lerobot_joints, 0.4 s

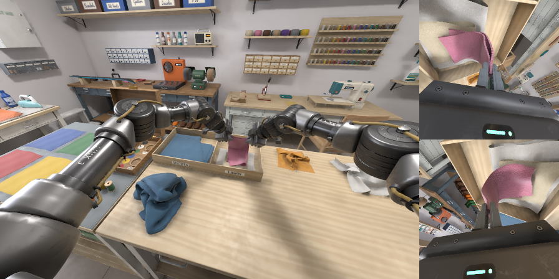R joints 98 10 -107 59 -39 4 48, 779 -38 1022, 53 41 -75, -82 0 -58, 6. L joints 98 12 -107 60 -40 4 47, 780 54 1023, 52 -41 -75, 82 0 57, 6. Torso joints 737. Base. Camera 136 20 1450, 80 19 -57, 23 -97 0
{"right_j1.pos": 98.0, "right_j2.pos": 10.3, "right_j3.pos": -107.4, "right_j4.pos": 59.4, "right_j5.pos": -39.4, "right_j6.pos": 3.7, "right_j7.pos": 48.3, "right_grip.pos": 6, "left_j1.pos": 98.0, "left_j2.pos": 12.2, "left_j3.pos": -106.9, "left_j4.pos": 60.1, "left_j5.pos": -39.6, "left_j6.pos": 4.2, "left_j7.pos": 46.9, "left_grip.pos": 6, "t1.pos": 736.6, "forward.pos": 0.0, "left.pos": 0.0, "turn_left.pos": 0.0}

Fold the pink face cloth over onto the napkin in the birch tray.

{"right_j1.pos": 97.2, "right_j2.pos": 10.5, "right_j3.pos": -107.5, "right_j4.pos": 59.8, "right_j5.pos": -38.3, "right_j6.pos": 2.5, "right_j7.pos": 47.7, "right_grip.pos": 7, "left_j1.pos": 97.1, "left_j2.pos": 12.2, "left_j3.pos": -107.1, "left_j4.pos": 60.1, "left_j5.pos": -38.9, "left_j6.pos": 3.3, "left_j7.pos": 46.5, "left_grip.pos": 7, "t1.pos": 736.6, "forward.pos": 0.1, "left.pos": 0.0, "turn_left.pos": 0.0}
